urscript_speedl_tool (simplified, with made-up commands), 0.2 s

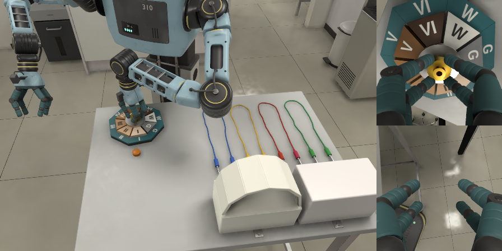R -529 676 735, 0 83 -56, -100 0 2, 52, tips 19 -34 131, 19 34 131, -19 34 131, -19 -34 131. L -200 734 777, 0 100 0, 69 0 -73, 12, tips 19 14 129, 19 -14 130, -19 -14 129, -19 14 130. Base. Camera 786, -1 71 70, 100 1 0

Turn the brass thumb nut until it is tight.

right: speedl(in_tool([0.000, 0.000, 0.000, 0.00, 0.00, 0.00]), a=5)
right: rq_move(137)
right: set_thumb([0.000, 0.000, 0.000])
right: set_index([0.000, 0.000, 0.000])
right: set_middle([0.000, 0.000, 0.000])
right: set_ring([0.000, 0.000, 0.000])
left: speedl(in_tool([0.000, -0.002, 0.004, 0.00, 0.01, 0.56]), a=5)
left: rq_move(255)
left: set_thumb([0.001, 0.009, 0.004])
left: set_index([0.000, -0.015, 0.007])
left: set_middle([0.000, -0.014, 0.011])
left: set_ring([0.000, 0.015, 0.010])
set_base([0.000, 0.000, 0.00])
